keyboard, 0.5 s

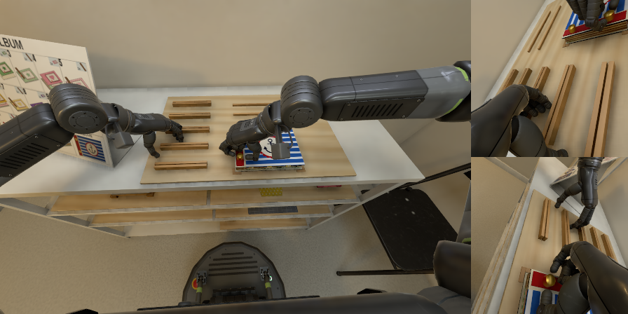R 17 375 259, 1 100 0, -97 1 26, 16, tips 17 25 106, 18 69 108, 7 44 74, -10 40 65, -22 40 58. L -208 387 309, 0 100 1, -67 1 -74, 69, tips 15 -5 124, 21 -89 125, 5 -89 125, -13 -89 122, -27 -92 108. Base. Head -3 47. Camera 1270, 1 82 57, 100 -1 0

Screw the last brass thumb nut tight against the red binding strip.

R> a1 q46 x1 index -2 -1 0 L> x1
